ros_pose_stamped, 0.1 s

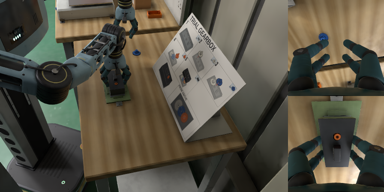R 371 132 866, -1 0 -100, -86 -51 1, 52, tips 19 -32 130, 19 36 131, -19 36 131, -19 -32 131. L 330 361 942, 0 0 -100, -95 -31 0, 30, tips 19 23 131, 19 -23 131, -19 -22 131, -19 23 131. Base. Camera 690 -567 1589, -18 66 -73, 95 31 4
right_pose: {position: {x: 0.3707, y: 0.1322, z: 0.8658}, orientation: {x: 0.869, y: -0.494, z: -0.005, w: 0.001}}
right_gripper: {position: 0.0517}
right_thumb: {thumb_x: 0.0186, thumb_y: -0.0320, thumb_z: 0.1299}
right_index: {index_x: 0.0186, index_y: 0.0359, index_z: 0.1310}
right_middle: {middle_x: -0.0186, middle_y: 0.0359, middle_z: 0.1310}
right_ring: {ring_x: -0.0186, ring_y: -0.0321, ring_z: 0.1309}
left_pose: {position: {x: 0.3299, y: 0.3606, z: 0.9420}, orientation: {x: -0.808, y: 0.589, z: 0.001, w: 0.002}}
left_gripper: {position: 0.0296}
left_thumb: {thumb_x: 0.0186, thumb_y: 0.0227, thumb_z: 0.1313}
left_index: {index_x: 0.0186, index_y: -0.0231, index_z: 0.1310}
left_middle: {middle_x: -0.0186, middle_y: -0.0224, middle_z: 0.1309}
left_ring: {ring_x: -0.0186, ring_y: 0.0227, ring_z: 0.1309}
base: {forward: 0.0000, left: 0.0000, turn_left: 0.000}

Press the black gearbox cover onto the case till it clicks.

right_pose: {position: {x: 0.3676, y: 0.1316, z: 0.8651}, orientation: {x: 0.869, y: -0.494, z: -0.005, w: 0.000}}
right_gripper: {position: 0.0368}
right_thumb: {thumb_x: 0.0186, thumb_y: 0.0006, thumb_z: 0.1181}
right_index: {index_x: 0.0186, index_y: -0.0147, index_z: 0.1071}
right_middle: {middle_x: -0.0186, middle_y: -0.0146, middle_z: 0.1071}
right_ring: {ring_x: -0.0186, ring_y: 0.0163, ring_z: 0.1063}
left_pose: {position: {x: 0.3300, y: 0.3606, z: 0.9420}, orientation: {x: -0.808, y: 0.589, z: 0.001, w: 0.002}}
left_thumb: {thumb_x: 0.0186, thumb_y: 0.0226, thumb_z: 0.1313}
left_index: {index_x: 0.0186, index_y: -0.0232, index_z: 0.1310}
left_middle: {middle_x: -0.0186, middle_y: -0.0223, middle_z: 0.1306}
left_ring: {ring_x: -0.0186, ring_y: 0.0220, ring_z: 0.1307}
base: {forward: 0.0001, left: 0.0000, turn_left: 0.000}
